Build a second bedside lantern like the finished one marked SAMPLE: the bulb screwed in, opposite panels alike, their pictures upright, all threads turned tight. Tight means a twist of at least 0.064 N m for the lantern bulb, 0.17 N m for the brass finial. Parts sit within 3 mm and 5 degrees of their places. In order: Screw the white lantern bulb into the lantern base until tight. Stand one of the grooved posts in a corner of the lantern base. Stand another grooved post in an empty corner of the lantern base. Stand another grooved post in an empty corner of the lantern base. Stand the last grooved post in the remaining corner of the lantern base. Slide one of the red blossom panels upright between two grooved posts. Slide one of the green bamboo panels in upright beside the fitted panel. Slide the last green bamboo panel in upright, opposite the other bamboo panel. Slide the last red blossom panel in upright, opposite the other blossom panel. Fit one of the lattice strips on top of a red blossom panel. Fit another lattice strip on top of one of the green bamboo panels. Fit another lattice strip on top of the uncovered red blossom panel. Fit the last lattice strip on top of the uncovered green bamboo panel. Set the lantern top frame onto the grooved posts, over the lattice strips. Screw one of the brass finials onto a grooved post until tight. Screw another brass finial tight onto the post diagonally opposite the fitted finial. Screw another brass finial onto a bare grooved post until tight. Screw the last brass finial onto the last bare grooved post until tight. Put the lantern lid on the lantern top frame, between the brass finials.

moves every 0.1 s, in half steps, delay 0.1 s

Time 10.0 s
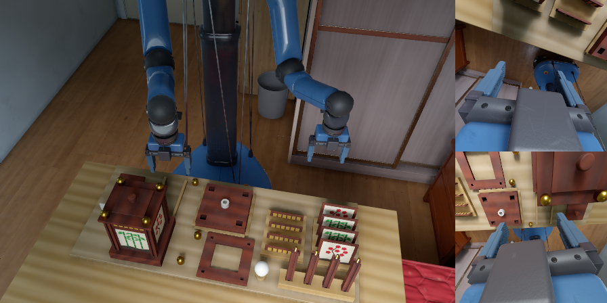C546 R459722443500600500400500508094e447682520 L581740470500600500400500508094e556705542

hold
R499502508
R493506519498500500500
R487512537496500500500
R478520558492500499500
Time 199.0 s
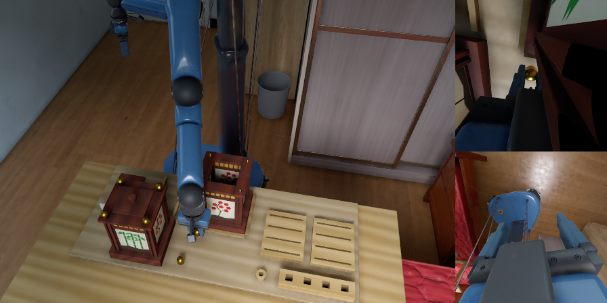C546 R388742640500600500478500598094e465702653 L476784429502599511598500479023e470688492

hold
hold
hold
hold
L502488500
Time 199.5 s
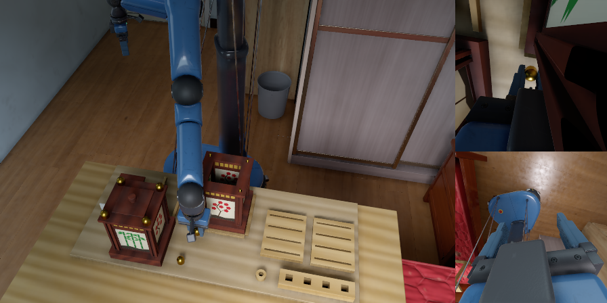C546 R388742640500600500478500598094e465701653 L476784429502599511598500479023e470687492

L502472500
L500448500
L500426500
L500410502
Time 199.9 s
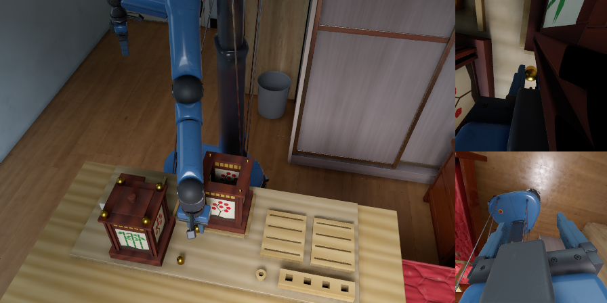C546 R388742640500600500478500598094e465701653 L476778429502599510598500479023e470690497

L500400502
L504396501498502498500
L512396501497504497500
L526400504489508495500
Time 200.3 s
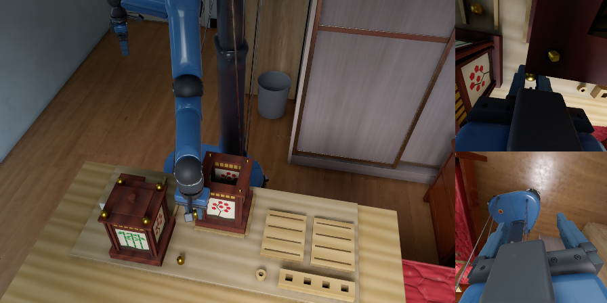C546 R388742640500600500478500598094e465701653 L476756429503600509598499479023e470693503

L540408505481512492500
R502498502 L553424510476516490500
L561438510476518490500
L571454514483520494500
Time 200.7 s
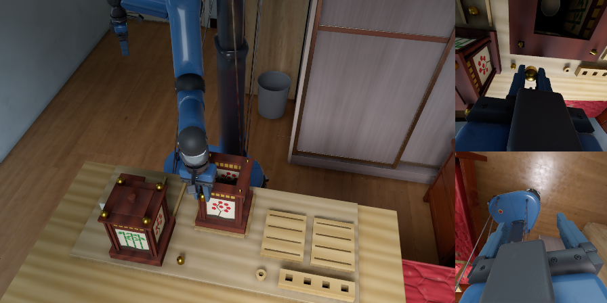C546 R388742640500600500478500598094e465701653 L484736430508600495595491471023e471697511

R500500500 L578470518494522499500
L575488521510522500500
L567502523522522503500
L558510523528518502500
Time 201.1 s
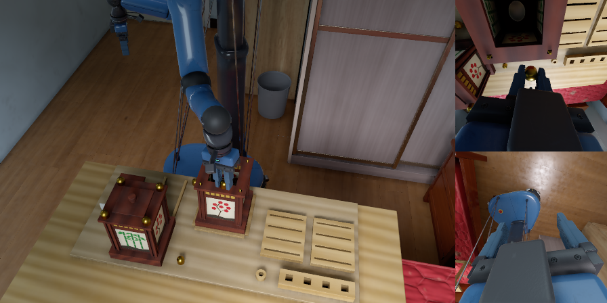C546 R388742640500600500478500598094e465701653 L500729434508599489589488456023e476697514

L549512519526514502500
L532510513518510500500
L519508508510504500500
L507504506504502499500
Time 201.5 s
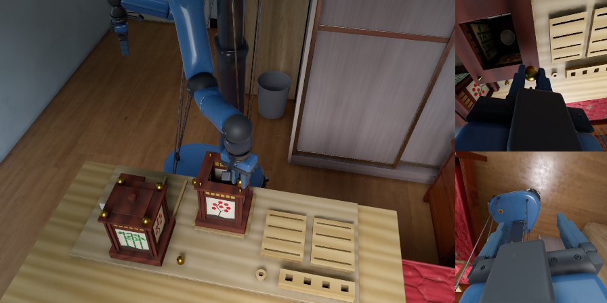C546 R388742640500600500478500598094e465701653 L511732438506600506583499445023e481694507

hold
L500500500500500500500
hold
L498500498
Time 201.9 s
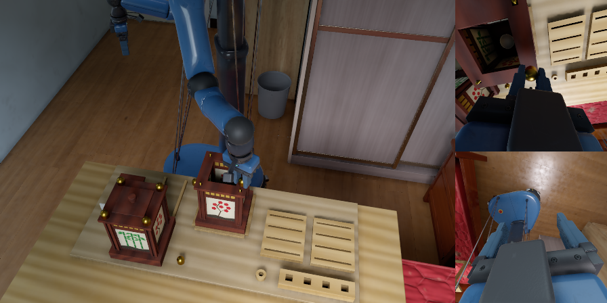C546 R388742640500600500478500598094e465701653 L512732439506599508583500444023e481694507

L494500488
L490502481502498500500
L490506488
L497508495
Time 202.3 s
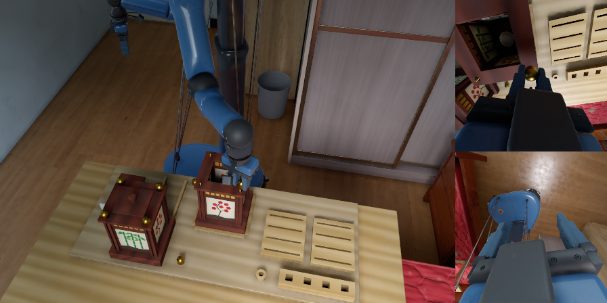C546 R388742640500600500478500598094e465701653 L511733437506599509583500445023e481693505

R500500500 L500510500
L500508502
L500508502
L500508500
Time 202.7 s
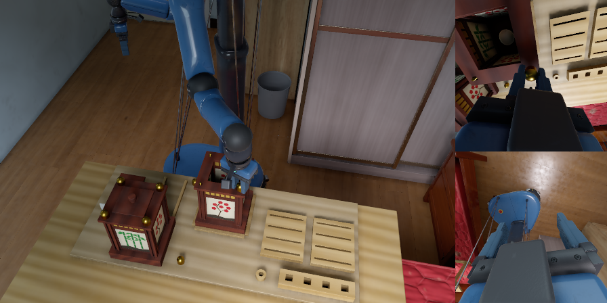C546 R388742640500600500478500598094e465701653 L510735436506599509584500445023e481693505

L500508500
L500508500
L500506500
hold
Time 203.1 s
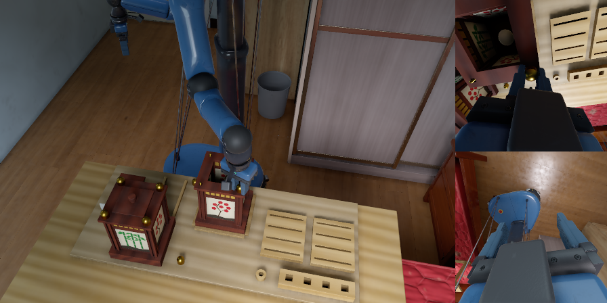C546 R388742640500600500478500598094e465701653 L510737436506599509584500445023e481693505

hold
hold
L500504500500526502500
L500504500500556502500
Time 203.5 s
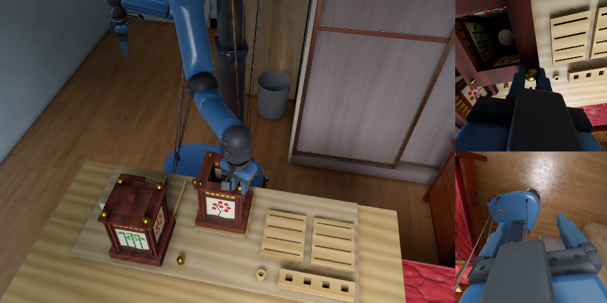C546 R388742640500600500478500598094e465701653 L510737436506599509584500445023e481693505

L500504500500582500500
L500504500500602500500
L500504500500612502500
L500504500500612502500
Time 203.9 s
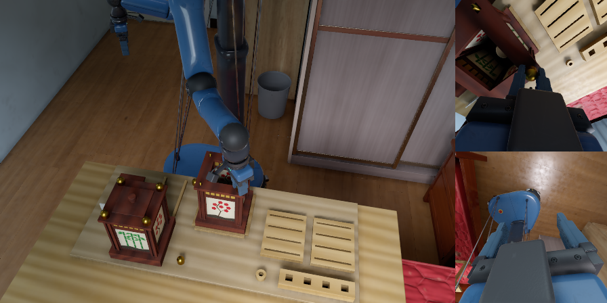C546 R388742640500600500478500598094e465701653 L510737436509599504539500408023e480694508

L500504500500612500500
L500504500500612500500
L500504500500612502500
L500504500500612502500
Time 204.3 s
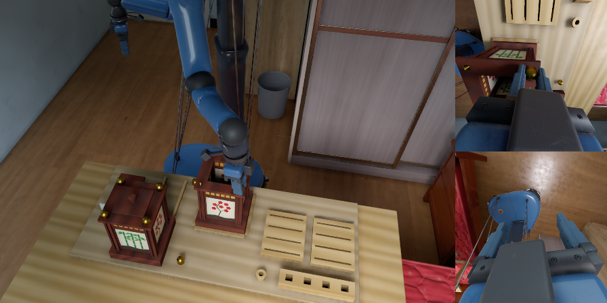C546 R388742640500600500478500598094e465701653 L510737436509599496456500410023e479696512

L500504500500612500500
L500504500500612500500
L500504500500612502500
L498504498500614502500
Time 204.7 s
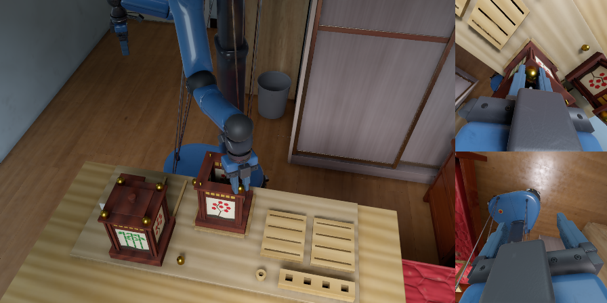C546 R388742640500600500478500598094e465701653 L510737436503599490403500474023e480697514

L498504500500614500500
L500504500500612500500
L500504500500612500500
L500504500500612500500
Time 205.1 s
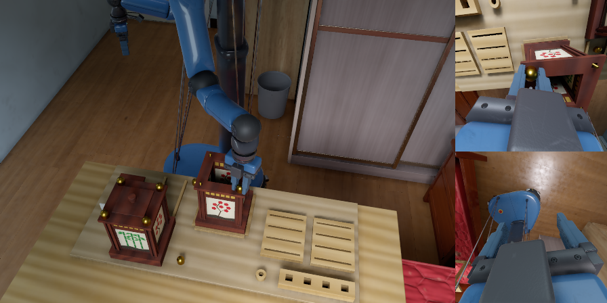C546 R388742640500600500478500598094e465701653 L510737436494599491417500556023e482696512

L500504500500612500500
L500504500500612500500
L500504500500612500500
L500504500500612500500
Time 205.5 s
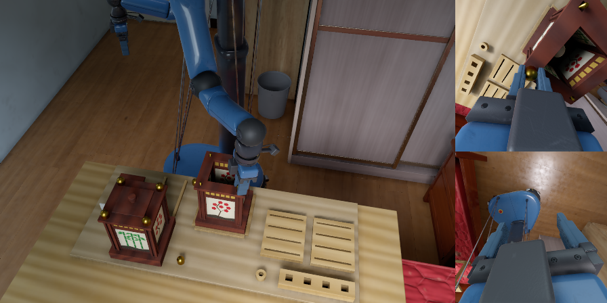C546 R388742640500600500478500598094e465701653 L510737436490599499488500599023e484694508

L500504500500612500500
L500504502500608500500
L500504500500586500500
L500504500500560500500
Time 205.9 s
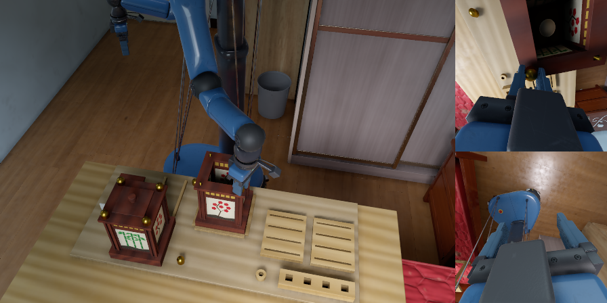C546 R388742640500600500478500598094e465701653 L510737436492599507566500575023e484692505

L500504500500532502500
hold
hold
L500504500500502500510
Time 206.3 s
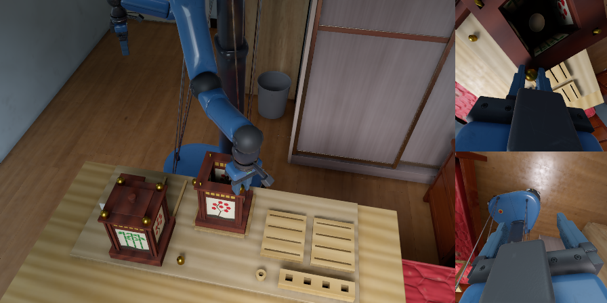C546 R388742640500600500478500598094e465701653 L510737436494599509584500554023e484692504

L498504500500502500507
hold
L500504500
hold
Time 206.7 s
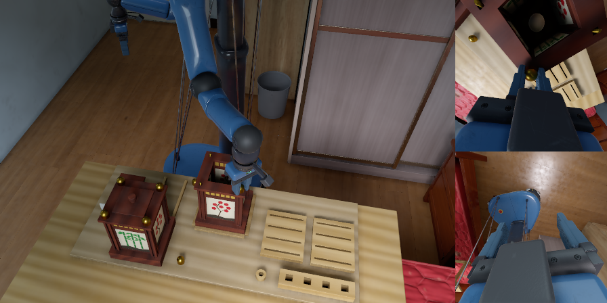C546 R388742640500600500478500598094e465701653 L510737436494599509584500554023e484692504

hold
L500500500500496500500
L500498500498474500500
L500496500497448497500
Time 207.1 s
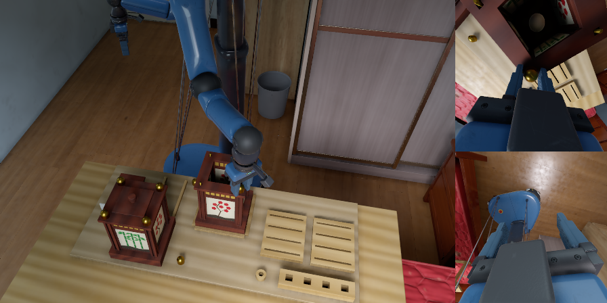C546 R388742640500600500478500598094e465701653 L510738436494599509584500555030e484692504

L500498500497420495500
L500498500499400496500
L500498500499392496500
L500498500499390496500
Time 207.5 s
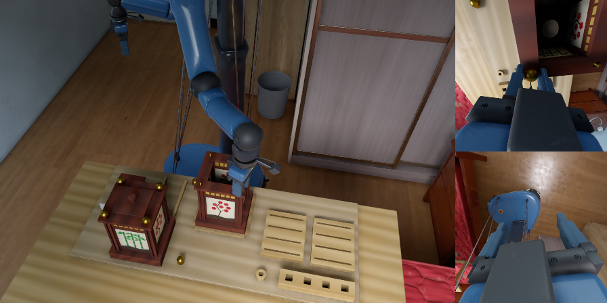C546 R388742640500600500478500598094e465701653 L510737436493600503540500591030e484693507

L500498500501392496500
L500500500503392497500
L500498500503390495500
L500498500503390495500
